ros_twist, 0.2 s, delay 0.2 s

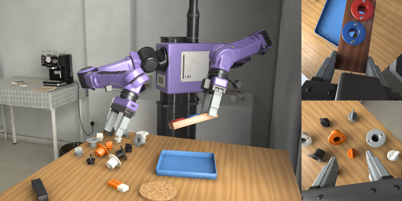R 397 -493 70, 17 -47 -86, -94 -33 0, 62. L 543 -187 146, 20 -34 -92, -95 16 -27, 63. Camera 1406 -712 406, -92 33 -21, 34 94 0

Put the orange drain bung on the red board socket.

right_twist: {linear: {x: -0.002, y: 0.000, z: -0.001}, angular: {x: 0.00, y: 0.00, z: 0.00}}
right_gripper: {position: 0.019}
left_twist: {linear: {x: 0.000, y: 0.000, z: 0.000}, angular: {x: 0.00, y: 0.00, z: 0.00}}
left_gripper: {position: 0.053}
